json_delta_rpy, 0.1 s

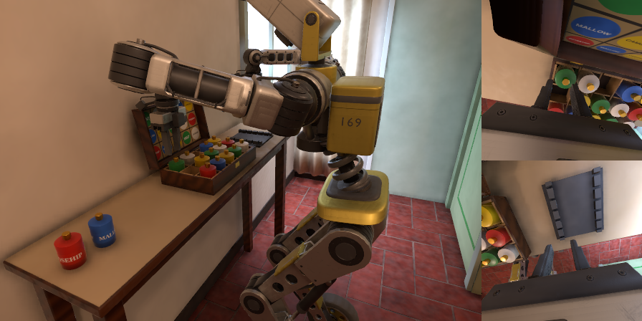R 345 -302 142, 0 0 -100, -1 -100 0, 34. L 438 112 116, 0 0 -100, 0 -100 0, 34. Base. Camera -134 808 436, 41 -83 -39, -90 -43 -3

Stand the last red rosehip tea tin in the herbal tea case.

{"left": {"position": {"x": -1.4, "y": 20.1, "z": 8.1}, "rotation": {"roll": 0.0, "pitch": 0.0, "yaw": 1.6}}}
